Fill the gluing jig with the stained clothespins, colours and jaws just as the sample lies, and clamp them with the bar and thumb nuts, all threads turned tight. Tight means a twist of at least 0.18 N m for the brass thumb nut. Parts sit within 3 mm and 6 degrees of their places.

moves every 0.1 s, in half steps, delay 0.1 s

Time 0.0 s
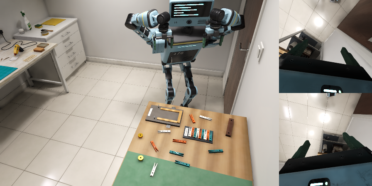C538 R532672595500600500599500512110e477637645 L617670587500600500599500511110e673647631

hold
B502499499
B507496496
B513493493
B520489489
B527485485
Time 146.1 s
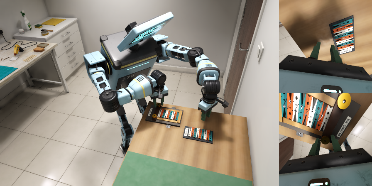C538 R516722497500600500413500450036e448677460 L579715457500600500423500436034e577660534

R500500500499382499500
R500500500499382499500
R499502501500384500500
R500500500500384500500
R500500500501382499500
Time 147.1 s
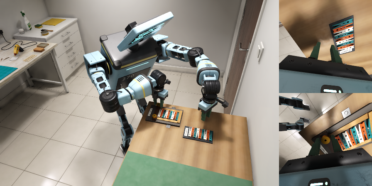C538 R516722497501600500586500449036e448677460 L579715457500600500423500436034e577660534

R500500500499384499500
R500500500499384499500
R500500500500382500500
R500500500500382500500
R500500500500384500500
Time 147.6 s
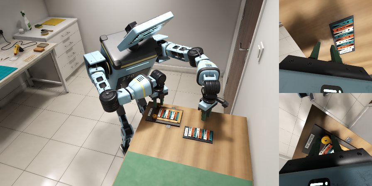C538 R516722497501600500578500563036e448677460 L579715457500600500423500436034e577660534

R500500500500384500500
R500500500500382500500
R500500500499382499500
R500500500499400499480
R500500500500480500500
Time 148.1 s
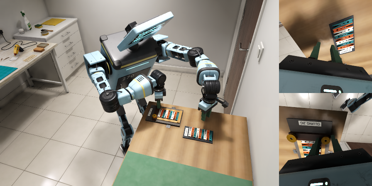C538 R516722497501600500484500599032e448677460 L579715457500600500423500436034e577660534

R500500500501568501500e499494499
R501500499501610501500
R501500499501618501500
R500500497500618500500
R500500497500618500500
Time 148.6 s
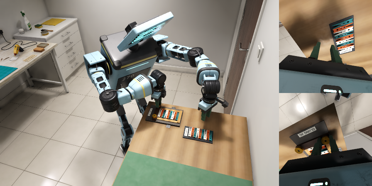C538 R516722497501600500566500575025e448677460 L579715457500600500423500436034e577660534

R500500497501618501500
R500500497501618501500
R500500497501618501500
R500500497500620500500
R499500496501620501500e496494498
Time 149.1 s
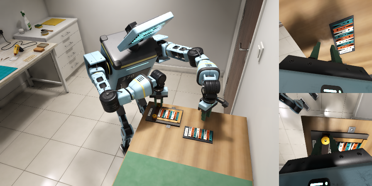C538 R516723497501600500597499476025e449678460 L579715457500600500423500436034e577660534

R497500497501618501500
R497500497500618503500
R497500497500618503500
R497500497500618503500
R497500497501618501500
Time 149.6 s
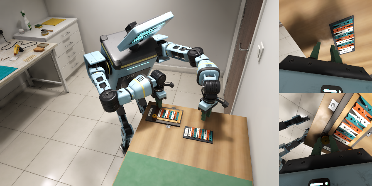C538 R516723497501600500523499403025e448677460 L579715457500600500423500436034e577660534

R497500497501618501500
R496500498503618503500e500496500
R497500500503620503500
R497500500501620501500
R497500500501618501500
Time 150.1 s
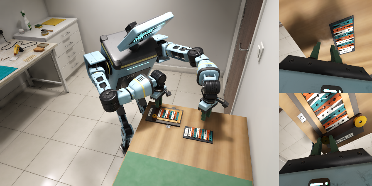C538 R516723497501600499423500436025e449677460 L579715457500600500423500436034e577660534

R497500500501616501500
R497500500501616501500
R497500500503618500500
R499500501503618500500e500496500
R500500500501610501500
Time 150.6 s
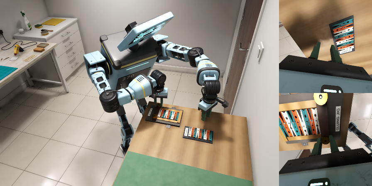C538 R516723497501600500404501529025e448677460 L579715457500600500423500436034e577660534

R500500500501568501500
R500500500501524501500
hold
hold
R500500500501454501511
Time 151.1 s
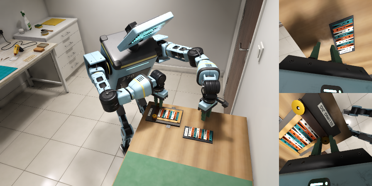C538 R516723497501600499424501565025e448677460 L579715457500600500423500436034e577660534

R500500500500406500500
R500500500500388500500
R500500500500386500500
R500500500500386500500
R500500500500386500500
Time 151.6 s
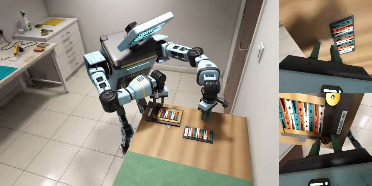C538 R516723497501600500404501473036e448677460 L579715457500600500423500436034e577660534

R500500500500386500500
R500500500500386500500
R500500500499386499500e500494500
R500500500499386499500
R500500500500386500500
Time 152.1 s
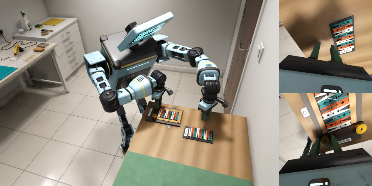C538 R516723497500600500467500406036e449677460 L579715457500600500423500436034e577660534

R500500500500386500500
R500500500501388499500
R500500500501388499500
R500500500500386500500
R500500500499386499500
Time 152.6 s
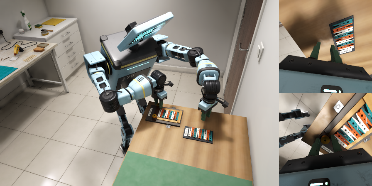C538 R516723497500600500574500433036e449677460 L579715457500600500423500436034e577660534

R500500500499386499500
R500500500500386500500e500494500
R500500500500386500500
R500500500500386500500
R500502500500386500500
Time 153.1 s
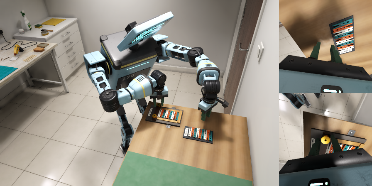C538 R516723497500600500594500533036e449677460 L579715457500600500423500436034e577660534

R500500500499388499500
R500500500500398497480
R500500500500474500500
R500500500501562501500
R499500499501608501500e500494500
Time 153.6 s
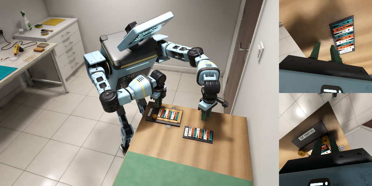C538 R516723497501600500574499568025e448678460 L579715457500600500423500436034e577660534

R499500499501620501500
R499500499500620503500
R499500499500618503500
R499500499499618501500
R499500499500620503500
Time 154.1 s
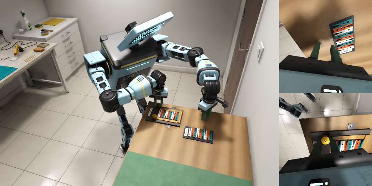C538 R516723497501600500597499475025e448677460 L579715457500600500423500436034e577660534

R499500499501620501500
R499500499501618501500
R499500499501618501500e500494500
R499500499501620501500
R499500499501620501500
